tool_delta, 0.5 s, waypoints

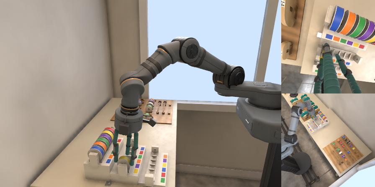R -74 475 630, -13 99 3, -75 -12 65, 56. Base. Camera 556, -1 32 95, 100 3 0

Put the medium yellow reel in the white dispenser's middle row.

R500499509500501500494 B500499500
